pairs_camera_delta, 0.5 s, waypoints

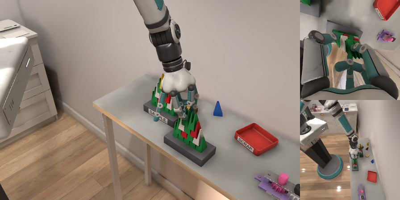R 112 40 814, 29 88 38, 15 35 -92, 46, tips 0 -57 146, 16 -5 148, -12 -17 93, -8 12 147, -93 -30 144. Base. Camera 652, -2 -82 -58

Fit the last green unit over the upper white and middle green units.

position x=+0 y=+1 z=+1 grip=+1 thumb thumb_x=+0 thumb_y=+0 thumb_z=+0 index index_x=+2 index_y=-1 index_z=+0 middle middle_x=+0 middle_y=+0 middle_z=+0 ring ring_x=-1 ring_y=+2 ring_z=+0 little little_x=-1 little_y=-1 little_z=-1 | base forward=+0 left=+0 turn_left=+0.0
